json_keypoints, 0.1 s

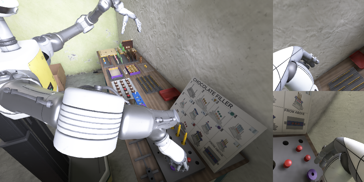R 601 -472 71, 0 -1 -100, 59 -81 0, 39, tips 14 23 134, 26 79 136, 7 78 135, -10 43 71. L 656 249 473, 0 0 -100, -100 0 0, 104, tips 9 10 133, 25 -112 135, 6 -113 135, -11 -113 131. Base. Camera 371 -698 697, 24 76 -60, 94 -33 -4
{"right": {"points": [601.6, -470.9, 191.1, 583.7, -447.8, 71.0, 618.5, -495.9, 71.2], "thumb": [14.0, 22.9, 133.8], "index": [25.6, 78.6, 135.6], "middle": [6.6, 78.3, 135.5], "ring": [-10.3, 43.0, 70.9]}, "left": {"points": [656.2, 248.5, 592.7, 594.1, 248.6, 472.9, 717.8, 248.6, 472.6], "thumb": [8.8, 9.9, 133.1], "index": [24.9, -112.5, 134.8], "middle": [6.5, -112.5, 135.3], "ring": [-11.4, -113.3, 131.3]}, "base": [0.0, 0.0, 0.000]}

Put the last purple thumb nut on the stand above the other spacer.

{"right": {"points": [601.7, -476.1, 184.9, 584.0, -452.6, 64.9, 618.7, -500.5, 65.0], "thumb": [14.2, 22.8, 133.8], "index": [25.3, 78.2, 135.6]}, "left": {"points": [656.4, 249.0, 592.5, 594.2, 249.0, 472.7, 717.9, 249.0, 472.4]}}
